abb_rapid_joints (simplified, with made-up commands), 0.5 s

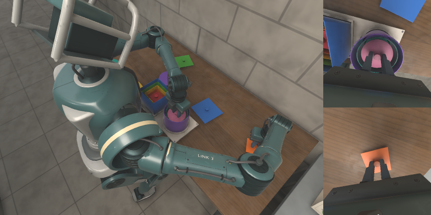R joints 86 45 -108 65 -84 70 -20, 554 -363 25, 0 0 -100, 63 -77 0, 17. L joints 84 5 -93 109 -97 88 -67, 304 -58 101, 1 0 -100, 15 -99 0, 24. Torso joints 378. Base. Camera 30 -425 811, 26 50 -83, 87 -49 -2
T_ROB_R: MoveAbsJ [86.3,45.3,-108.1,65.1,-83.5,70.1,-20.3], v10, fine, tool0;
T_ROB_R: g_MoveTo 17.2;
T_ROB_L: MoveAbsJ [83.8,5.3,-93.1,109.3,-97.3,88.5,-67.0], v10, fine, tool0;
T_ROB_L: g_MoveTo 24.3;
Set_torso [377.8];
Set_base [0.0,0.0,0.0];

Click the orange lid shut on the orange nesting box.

T_ROB_R: MoveAbsJ [88.1,46.2,-107.8,66.9,-83.6,71.9,-19.4], v20, fine, tool0;
T_ROB_R: g_MoveTo 12.3;
T_ROB_L: MoveAbsJ [84.2,5.1,-92.8,109.3,-96.6,88.9,-66.8], v10, fine, tool0;
Set_torso [376.1];
Set_base [0.0,-0.1,0.0];
